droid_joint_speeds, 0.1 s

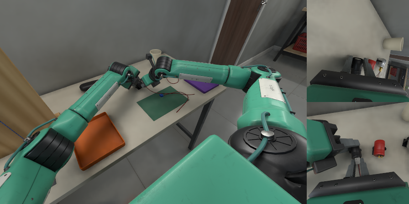R joints 61 70 -65 113 -123 59 40, 635 -373 844, 62 9 -78, 13 -99 -1, 15. L joints 71 -22 -68 44 -130 54 78, 697 -352 837, 41 -55 -73, 11 -76 64, 34. Torso joints 511. Camera 120 -52 1304, 57 -42 -70, -59 -80 0

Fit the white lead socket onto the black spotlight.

[0.00, 0.00, 0.00, -0.01, 0.02, -0.01, -0.03, 0.72, 0.01, -0.01, 0.02, -0.03, 0.05, 0.00, -0.07, 0.58, 0.000]
